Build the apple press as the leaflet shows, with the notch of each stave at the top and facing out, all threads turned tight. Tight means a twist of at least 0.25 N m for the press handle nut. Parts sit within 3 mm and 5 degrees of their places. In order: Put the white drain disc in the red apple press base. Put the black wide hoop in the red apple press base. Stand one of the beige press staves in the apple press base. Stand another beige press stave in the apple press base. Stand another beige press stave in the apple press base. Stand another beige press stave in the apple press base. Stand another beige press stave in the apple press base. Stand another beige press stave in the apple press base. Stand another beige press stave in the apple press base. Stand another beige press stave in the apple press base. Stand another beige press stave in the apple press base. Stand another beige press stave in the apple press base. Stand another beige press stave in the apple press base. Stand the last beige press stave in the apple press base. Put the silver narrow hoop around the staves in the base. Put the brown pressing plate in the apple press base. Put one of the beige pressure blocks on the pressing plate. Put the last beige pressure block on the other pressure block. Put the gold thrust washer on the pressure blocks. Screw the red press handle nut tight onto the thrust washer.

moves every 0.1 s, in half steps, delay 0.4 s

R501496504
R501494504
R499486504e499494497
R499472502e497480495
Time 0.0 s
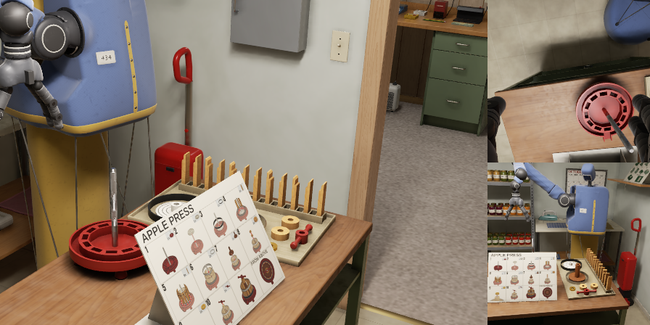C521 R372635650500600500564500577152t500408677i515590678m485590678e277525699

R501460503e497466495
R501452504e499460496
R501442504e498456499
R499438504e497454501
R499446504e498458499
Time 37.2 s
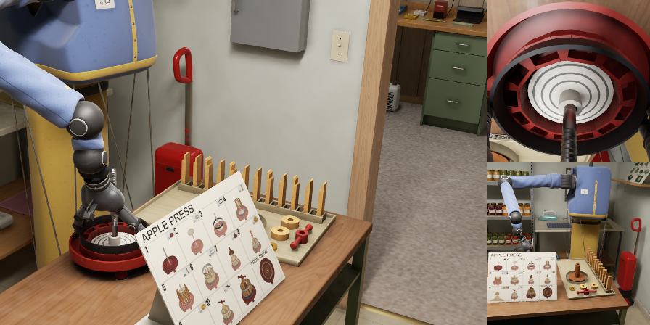C521 R424706656511593536406499533152t500402673i515598673m485599673e323567649

Rt500499500i500501500m500501500
R501496504t500498499i500502499m500502499
R501494503t500498499i500502498m500503498
R499490502t500498498i500503497m500504497
R497476495t500492493i500508493m500506494e498488499
R494460487t500494495i500507495m500504497
R493450483i500503498
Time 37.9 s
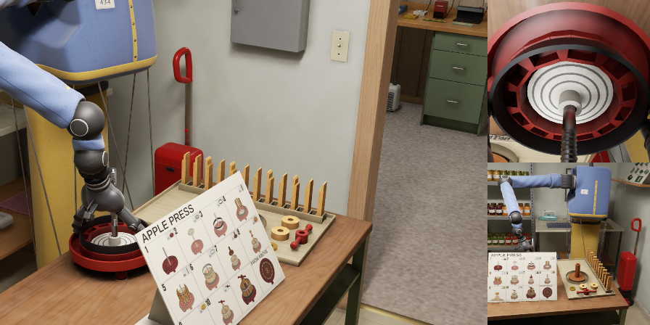C521 R424706656511593536406498533152t500398671i515601672m485602672e323567649

R492456487t500499500i500500501
R499470491
hold
R501496503
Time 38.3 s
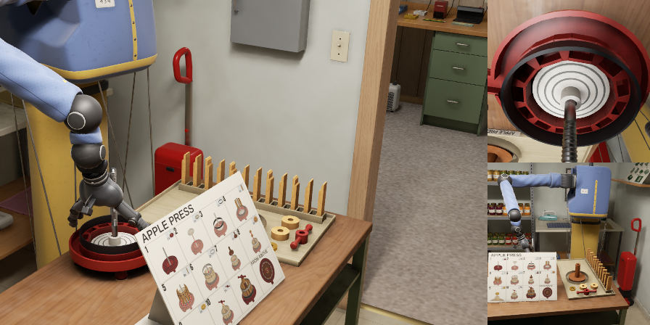C521 R423700653512593536406499533152t500392666i515607667m485607668e322565649

Rt500501500
hold
hold
hold
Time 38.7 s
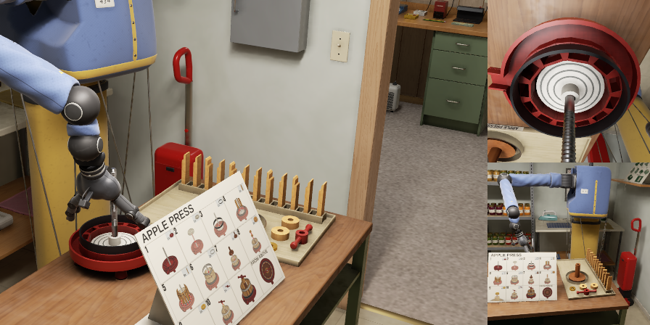C521 R423696652512593536406499533152t500391666i515607668m485607668e320563649

R499496504
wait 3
R501478504t500506505i500491506m500489507
R500460506497500501500t500509507i500487508m500486509
R502442511496500501500t500510507i500487508m500486508
R505436523496500501500t500512507i500489506m500487505
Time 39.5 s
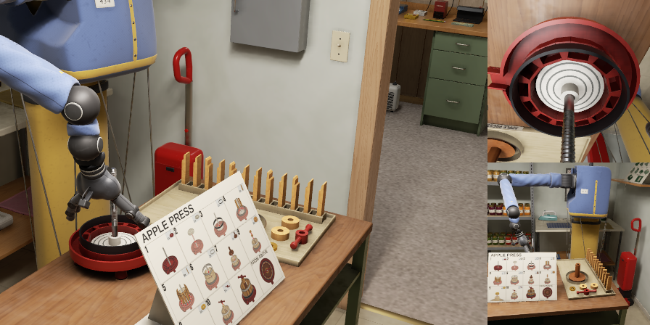C521 R422696652512593536406499533152t500392666i515607668m485607668e320563649

R511438535496502501500t500511504i500490503m500488502e489476502
R514446547495502503500t500509502i500490501m500489501
R519458557495500503500t500506500i500487500m500488500
R521470564496500501500t500504500i500488500m500488500
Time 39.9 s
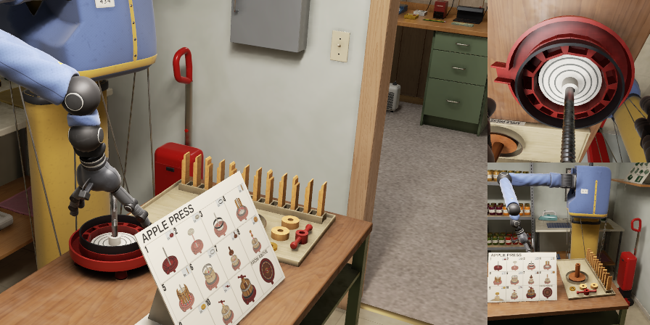C521 R423689653512593535406499533152t500401672i515596675m485595676e317561650

R521486570497500501500t500508500i500488500m500488500
R521494570496502501500t500511500i500488500m500488500
R523498571495502503500t500510500i500488500m500488500
R523500571495502503500t500509500i500488500m500488500e532500494
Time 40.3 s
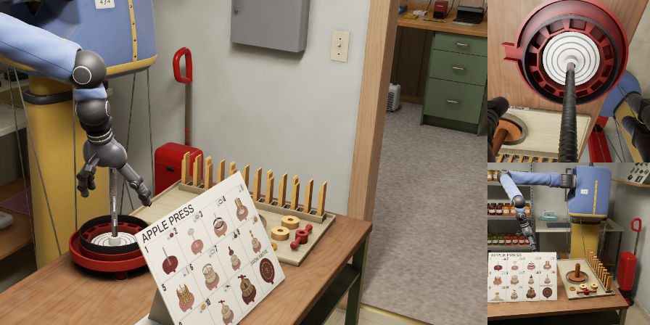C521 R425679659511594531406500535147t500412677i515583678m485581678e315556651

R523500571496500501500t500509500i500488500m500488500e532494494
R522500573494500500500t500509500i500488500m500488500
R520500572494502500500t500510500i500488500m500488500
R520502572496502501500t500510500i500488500m500488500
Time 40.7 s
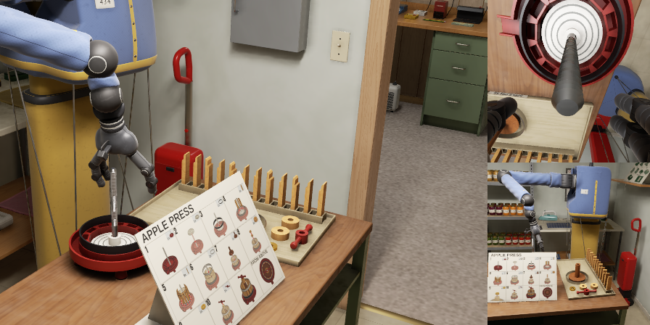C521 R430677675511596527407500536117t500424677i515565678m485563678e319556650

R521502570495502503500t500511500i500488500m500488500
R523500571493502502500t500511500i500488500m500488500
R524500572t500510500i500488500m500488500e556496496
R522500573496500501500t500511500i500488500m500488500e560494497
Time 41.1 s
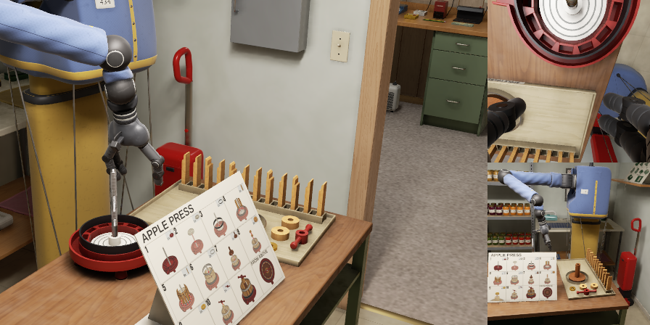C521 R434678689510597522407501536091t500436677i515551678m485549678e327556648

R521500570493500502500t500512500i500488500m500488500e566498497
R520502572493502502500t500512500i500488500m500488500e571508501
R523500571493502502500t500512500i500489500m500494500e575506502
R520502572493502502500t500513500i500495500m500495500e578506505
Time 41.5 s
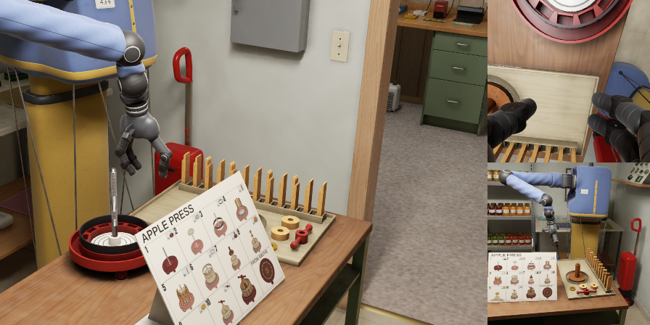C521 R438678701509598519407502537067t500448677i515538678m485536678e339556647

R523500571t500513500i500496500e578498507
R522504573496502501500t500513500e585504512
R522500573494502500500t500508497i500492498m500493498e590504515
R520504572493500502500t500503500i500499500m500499500e593506519
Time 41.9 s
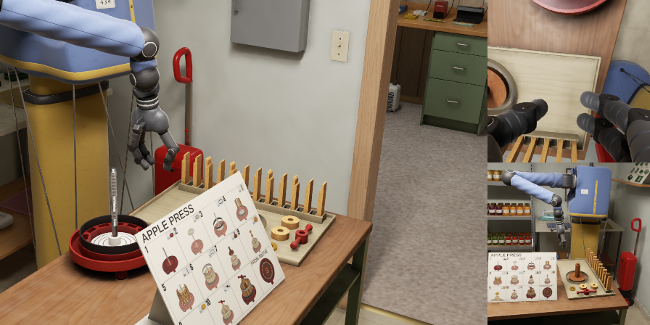C521 R443680717508599513408502538035t500464677i515522678m485521678e355556647

R523500569495500503500t500501500i500501500m500501500
R523500571495502503500
R520500572496502501500
R520502572494502500500
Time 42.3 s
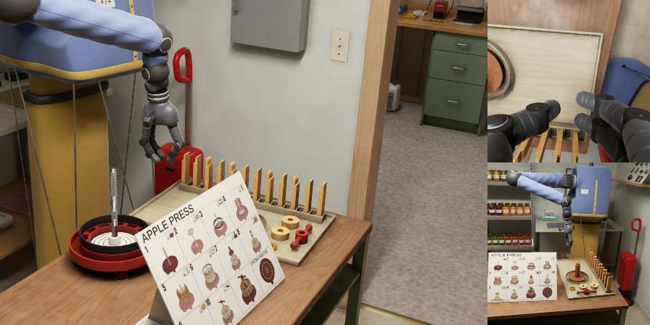C521 R448680732508599509408503539015t500479676i515517678m485517678e375555650

R520502572e595504543
R523502571495500503500e595500545
R523500571495500503500e592500548
R523502571495502503500e590502552
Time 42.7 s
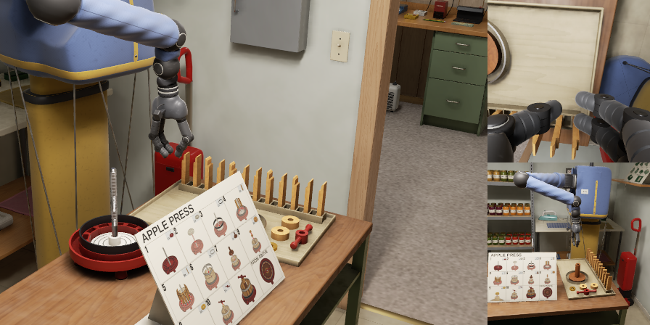C521 R453681745506600505408504540015t500480676i515517678m485518678e396556656

R519504568496502501500
R517508563496500501500
R511518544
R505526523498500499500
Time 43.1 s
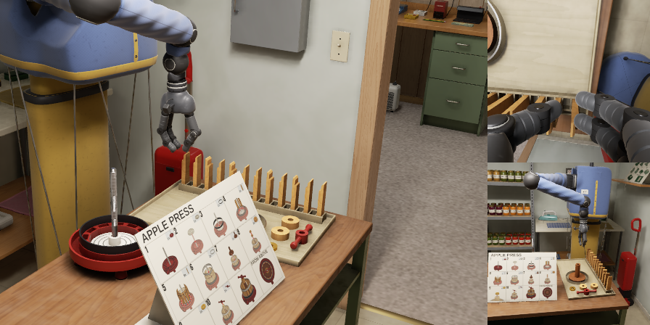C521 R457682760505600501409504540015t500480676i515518678m485518678e418556666

R500520506
hold
R501496503500500500500
R501496504
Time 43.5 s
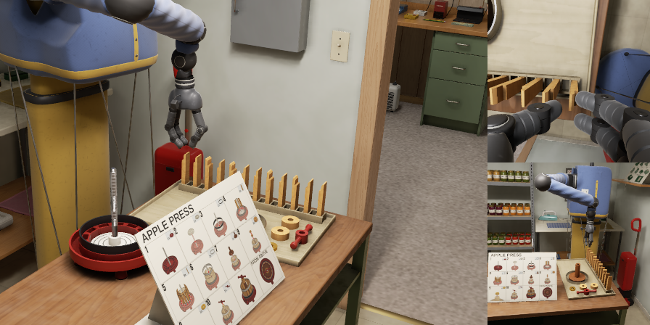C521 R461684771505600498409505541015t500480676i515518678m485518678e434558677

R501500504
R496514505
R496528507
R496530505500502500500
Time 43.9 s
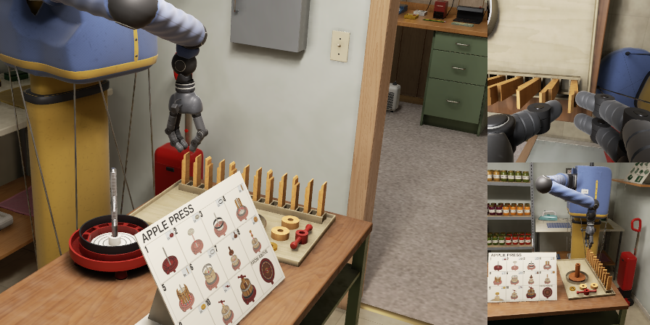C521 R461687772505600498409505541015t500480676i515518678m485518678e435560677

R499526504
R499516502
R499510504
hold
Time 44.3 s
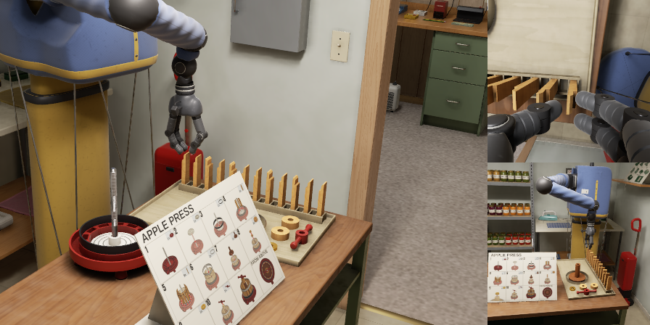C521 R461689772505600498409505541015t500480676i515518678m485518678e435563678

hold
hold
Rt500504500i500495500m500495500
hold
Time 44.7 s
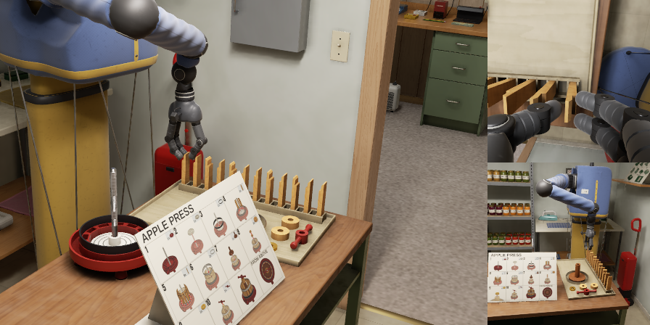C521 R460694773505600498409505542015t500480676i515518678m485518678e435567678

Rt500504500i500495500m500495500
Rt500504500i500495500m500495500
Rt500501500i500495500m500495500
Ri500499500m500499500
Rt500505498i500497498m500497498
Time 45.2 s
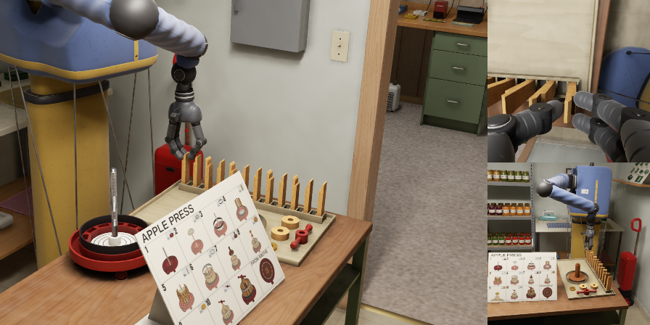C521 R460694773505600498409505542009t500483676i515514678m485515678e435567678

Rt500510496i500495497m500494497
Rt500512495i500492496m500492496
hold
Rm500491496
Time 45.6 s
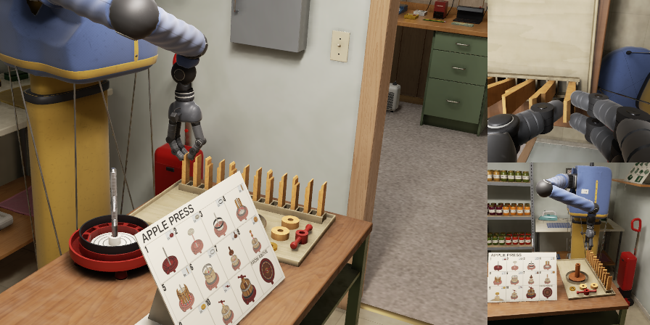C521 R460694773505600498409505542005t500483677i515511679m485512679e435567678

hold
R501480503
R501450503e497454497
R494426494500498500500
R482418477500496500500
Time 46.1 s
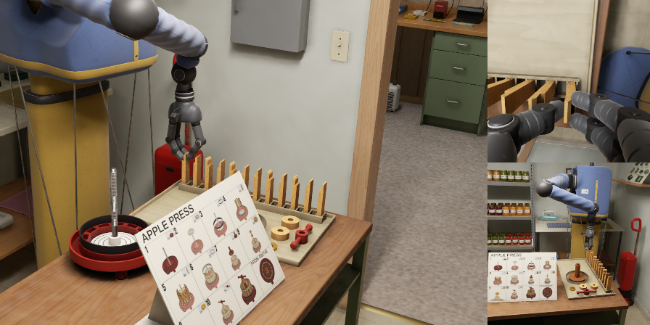C521 R460694773504600498409505542004t500485676i515512678m485512678e435567678

R467432453503494499500
R451458426503492499500
R439478412503490499500e360486419
R440484410502490501500e353484423
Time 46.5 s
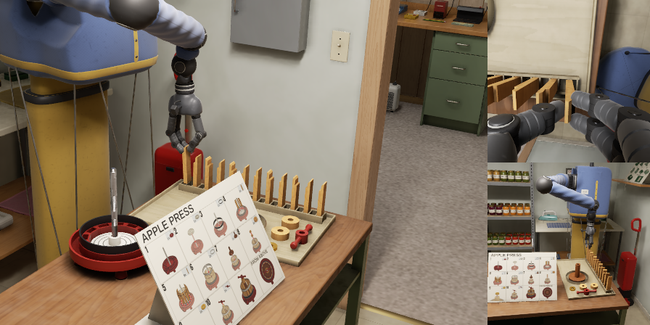C521 R460686772505600498409505541003t500486676i515511678m485512678e434560677

R443484413504490501500e345488433
R443484413504490501500e334496440
R443482413504488501500e328498448
R441482411502488501500e326496458
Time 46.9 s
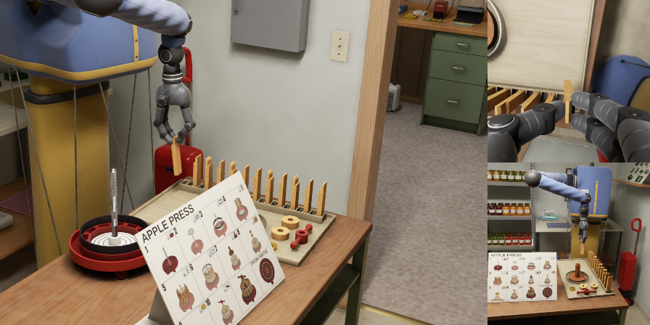C521 R453677761506600500407505537003t500486676i515511678m485512678e413552664

R443484411503488499500e331496475
R444484409504488501500e331500483
R446482404504488501500e331504494
R446480397504488501500e334502503
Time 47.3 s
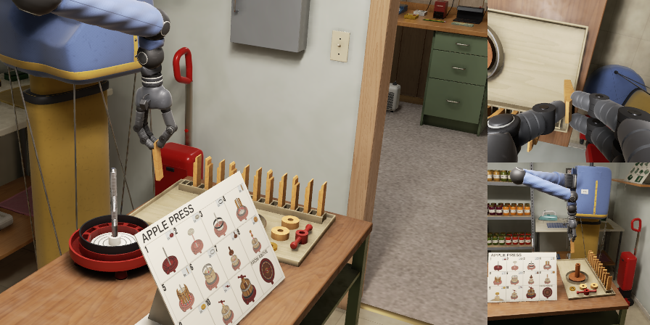C521 R439673739505600504404504529003t500486676i515511678m485512678e381550651

R447480394504488501500e344504511
R450480390504486501500e363508517
R455480388504486501500e379508520
R460482387504486501500e400508521
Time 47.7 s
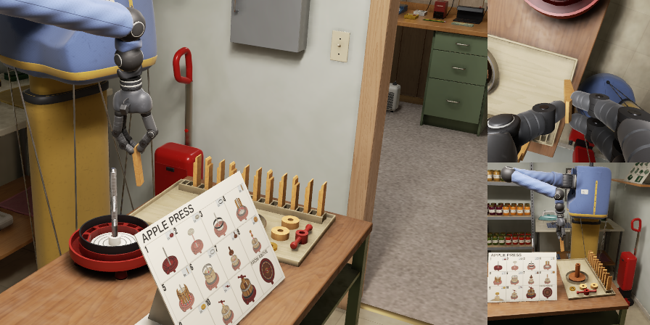C521 R427670719505600508402503520003t500486676i515511678m485512678e346549647

R463480384502488501500e419508521
R467478384502488501500e439504518
R472480383501488503500e458504511
R476486384501488503500e477502507
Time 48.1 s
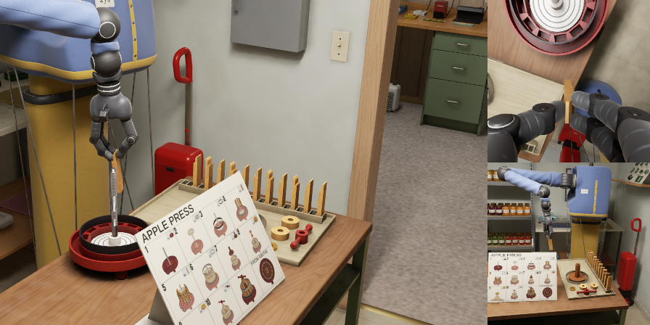C521 R418667699504599512401502512003t500486676i515511678m485512678e317550651

R478500389501490503500e495502503
R483520408501490503500
R490546442499492502500
R498554476
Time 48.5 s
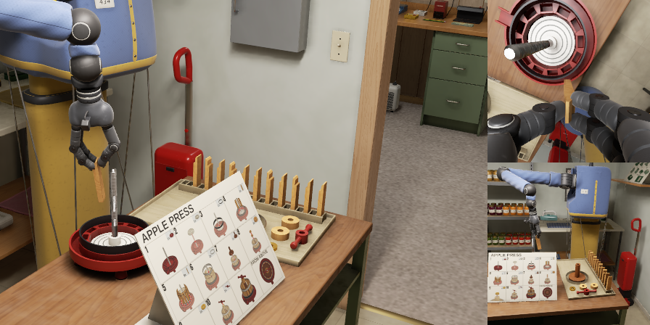C521 R409663672502599516400502502003t500486676i515511678m485512678e303551654

R499534496497498501500
hold
hold
hold
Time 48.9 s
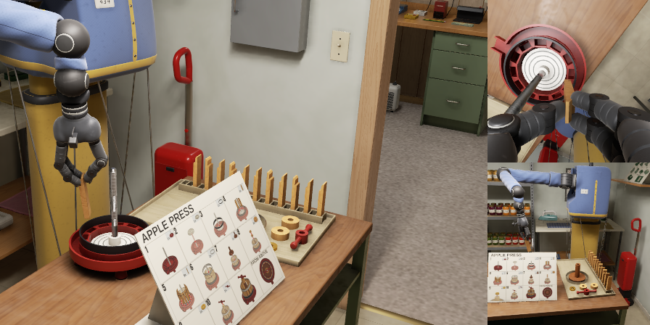C521 R406667652500598519400501495003t500486676i515511678m485512678e303552654

hold
R503498503
hold
hold
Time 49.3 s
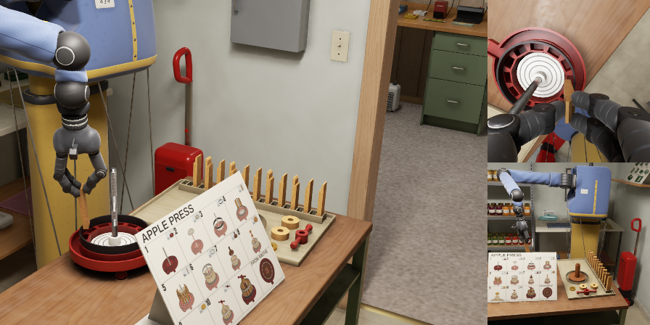C521 R405672651500598518400501494003t500486676i515511678m485512678e304554654

hold
R499500502503502503500
R497504501506502508500
R499514502
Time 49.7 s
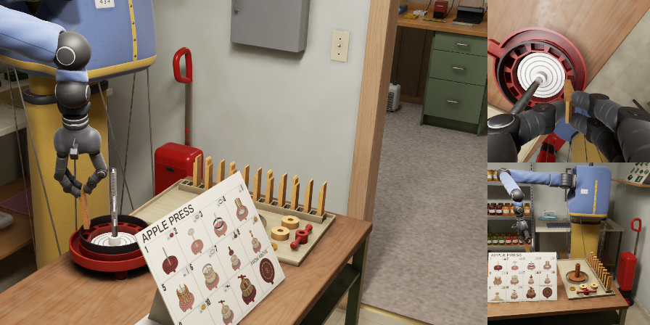C521 R406672651500598518400501494003t500486676i515511678m485512678e305554654

R501522503
R497524503
R496520505
R497510503
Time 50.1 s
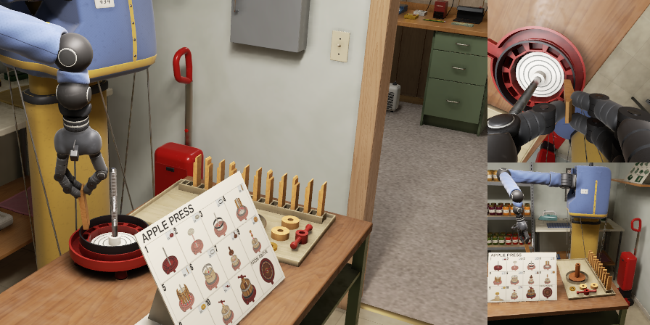C521 R405673651497598520400498495003t500486676i515511678m485512678e307553653

hold
hold
hold
R501502504e509494499
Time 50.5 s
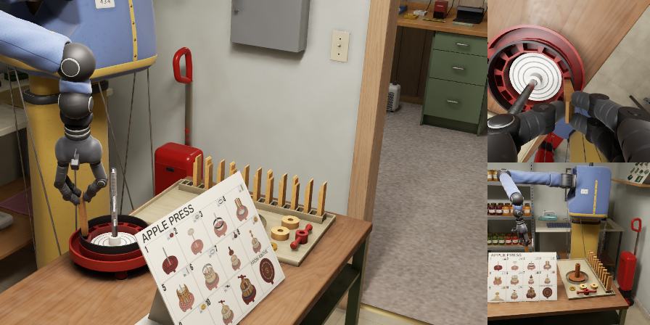C521 R405678651496598521400497495003t500486676i515511678m485512678e309555652

R501506504499502502500e511496498
R502504501
R499502497
R499498504494500500500
R497498516488500498500
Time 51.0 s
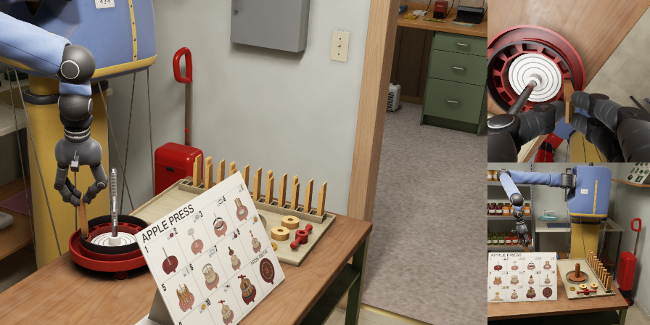C521 R405679651496598521400497495003t500486676i515511678m485512678e309555652

R500498525482500496500
R499500527480500496500
R502500520486500497500
Rm500490496
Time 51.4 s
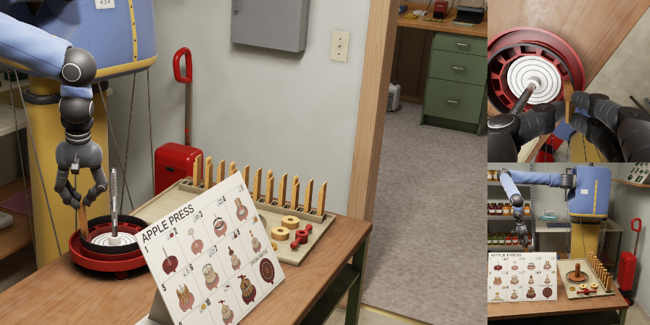C521 R405680651495598519400496496003t500486676i515511678m485512678e310554652

hold
hold
hold
hold
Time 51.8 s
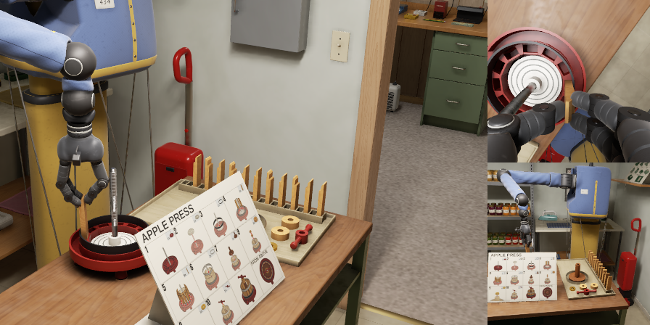C521 R405681655498600508400498496003t500486676i515511678m485512678e307555653

R499496504
hold
hold
hold
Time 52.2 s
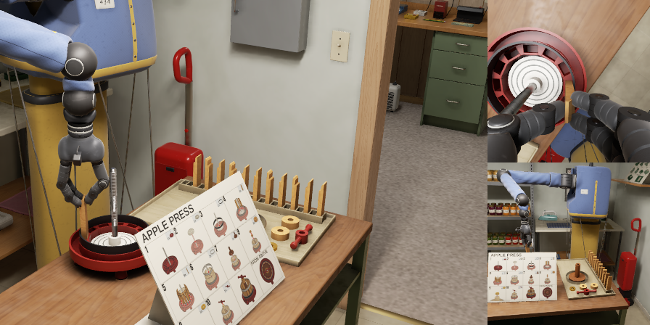C521 R405681655498600508400498496003t500486676i515511678m485512678e307555653

R499506510495500496500
R499512516491500490500
R497516514491500489500
R497512508495502490500
R499512504500500494500
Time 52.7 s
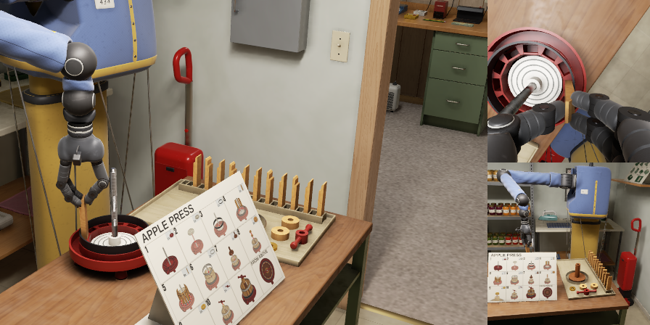C521 R405681655498600508400498496003t500486676i515511678m485512678e307555653

R501510504502500494500
hold
R501498503499500497500
hold
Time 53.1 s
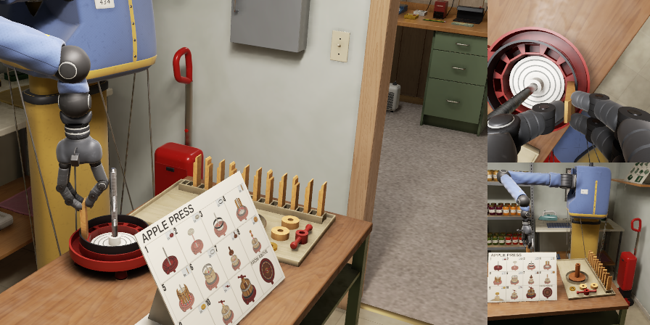C521 R405684656503600503400503496003t500486676i515511678m485512678e302557654

hold
R499498504500500500500t500508497i500494498m500492497
Rt500503499i500498499m500497499
Rt500499500i500501500m500501500
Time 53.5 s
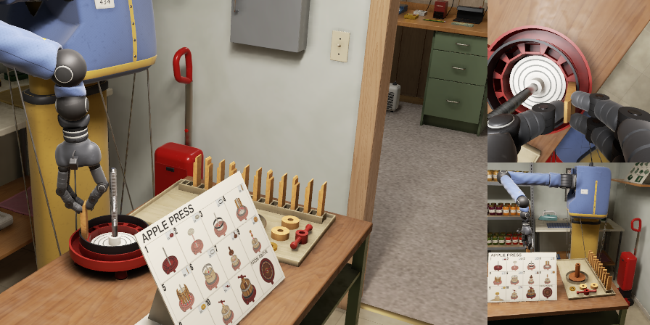C521 R405686656505600503400506496004t500485676i515512678m485512678e301558655

Rt500498500i500502500m500502500
Rt500497500i500504500m500504500
Rt500497500
R501496503t500498500i500503500m500504500
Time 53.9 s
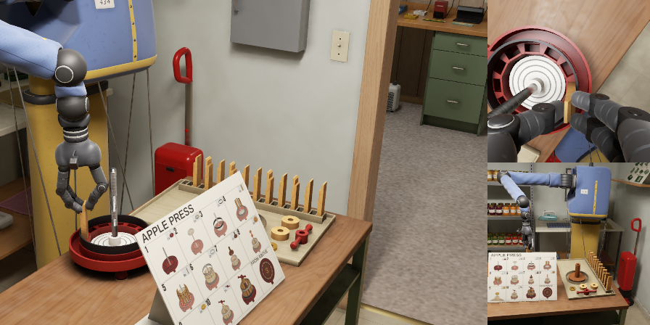C521 R405686656505600503400505496004t500485676i515512678m485512678e301558655

Ri500502500
Ri500502500
hold
R499490504
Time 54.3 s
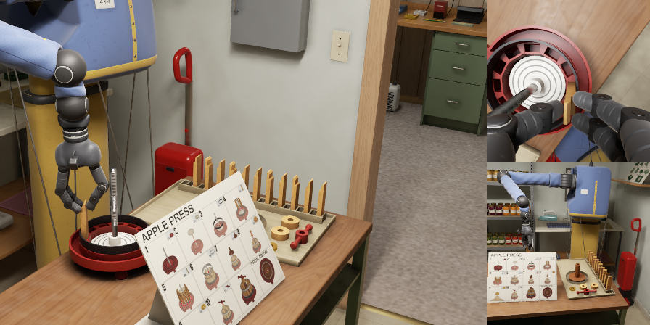C521 R405686656505600503400505496011t500482676i515515678m485515678e301558655

R499464504
R500438513500502500500
R500440549500504500500e485484506
R502460589499508502500e498486499
R505482618499510502500e515496494
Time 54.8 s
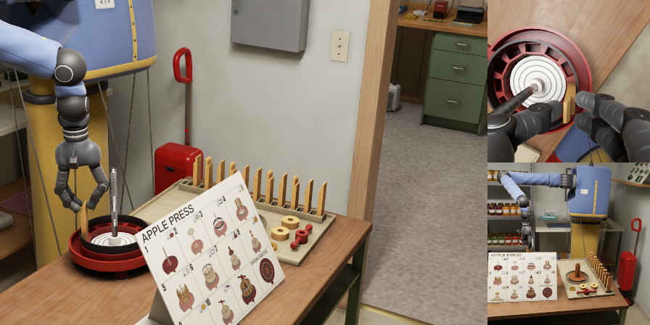C521 R405685656505600503400506496014t500481676i515518678m485518678e301558655

R506498627499510502500e525498489
R512506628500512500500e545498486
R518506628502512501500
R527506627502512501500
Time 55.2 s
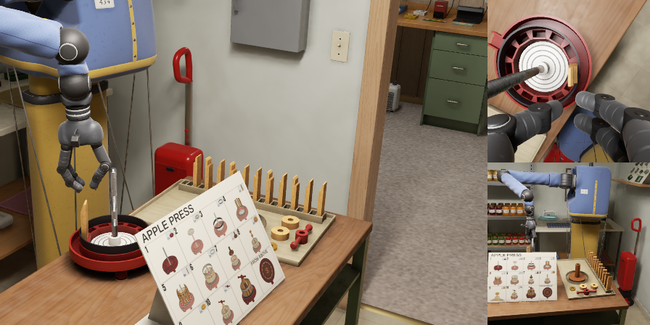C521 R405675668506600502400506500014t500481676i515518678m485518678e299556656

R536508624500512500500e608500475
R545506617500512500500e628496478
R553504611502512501500e645494483
R558504602502512501500e649496491
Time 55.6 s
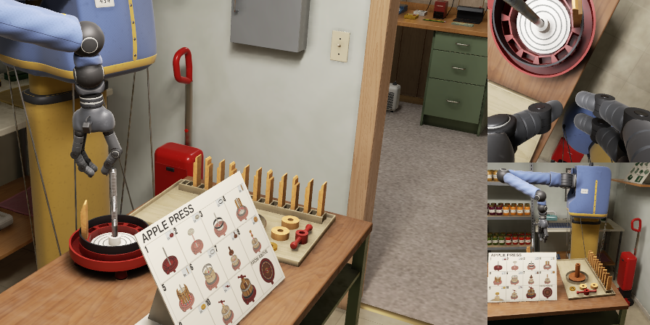C521 R408676694505600501401505509014t500481676i515518678m485518678e309554652

R563506595500512500500e652504500
R567506588500512500500e647506509
R573504584500512500500e644504517
R580504582500512500500e642502524
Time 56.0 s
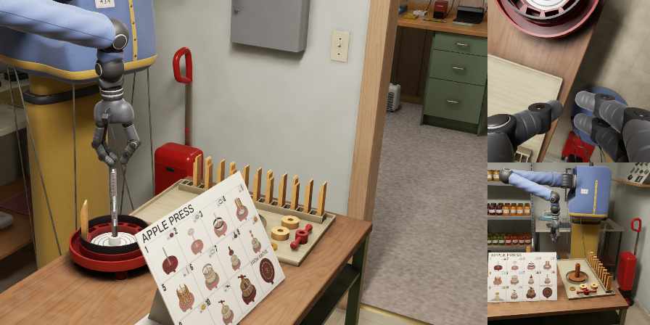C521 R418677718505600500402505517014t500481676i515518678m485518678e339553647

R586506582500512500500e642504535
R588506583500512500500e637508544
R593504582500512500500e629508550
R594504584500510500500e624510557
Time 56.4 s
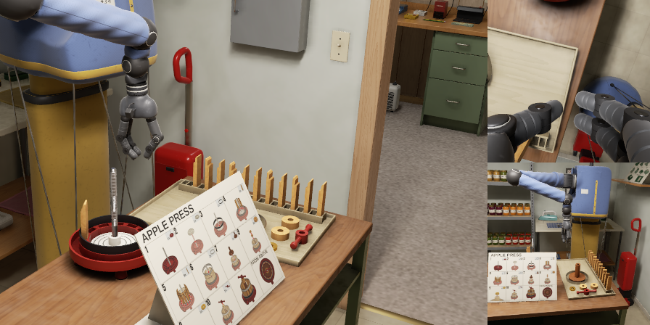C521 R432679735505600499404505526014t500481676i515518678m485518678e374553650

R596504585501510498500e618508563
R590508583501510498500
R571522566501508498500
R548532546500506500500
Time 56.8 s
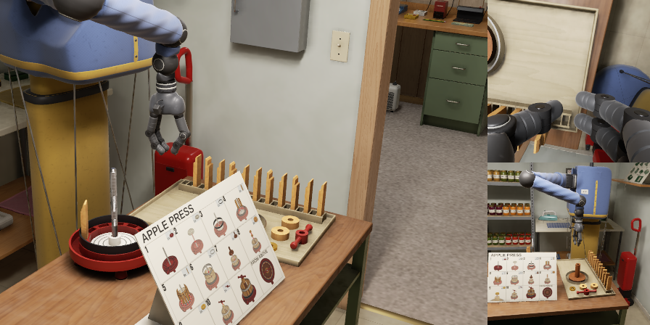C521 R451681752504600498406505534014t500481676i515518678m485518678e406554660

R522522522
R506506508
hold
hold
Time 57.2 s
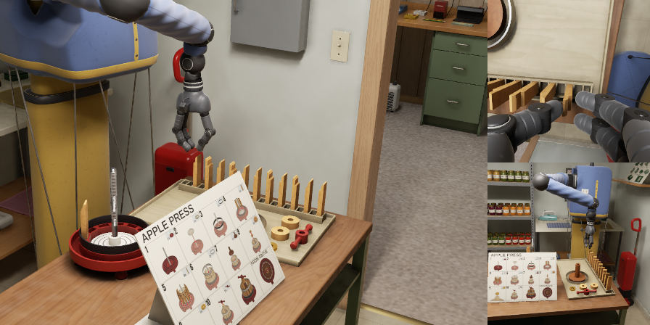C521 R468685766504600498409504540014t500481676i515518678m485518678e430557674

R499514504499498497500
R499528504
R497532503499498497500
R499526502
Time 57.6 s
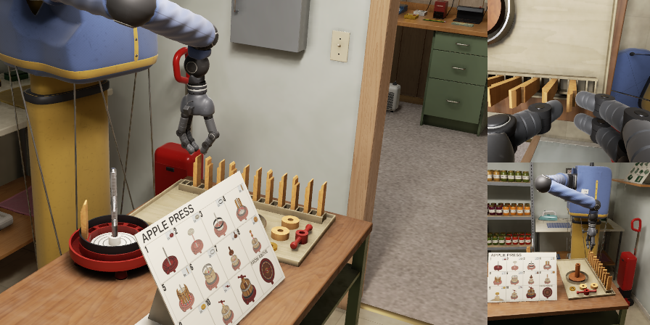C521 R470687768504600498409505541014t500481676i515518678m485518678e434559677

R499516504
R499508504
hold
hold
